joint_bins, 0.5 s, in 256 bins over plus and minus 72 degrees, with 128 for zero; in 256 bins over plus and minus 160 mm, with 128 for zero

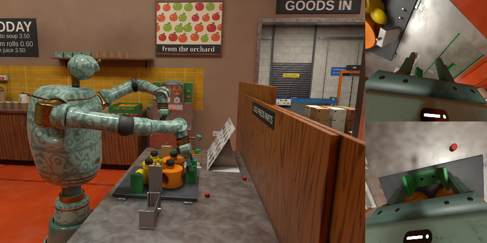R joints 87 -4 -92 43 -135 84 27, 640 0 971, 33 -1 -94, 0 -100 2, 95. L joints 131 55 -126 109 -102 95 -143, 443 303 1101, 0 0 -100, -34 94 1, 53. Torso joints 375. Base. Camera 695 -1275 1418, -8 98 -17, 100 8 2

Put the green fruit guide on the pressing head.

127 128 128 127 128 127 128 251 128 128 128 128 128 128 128 124 128 128 128 128
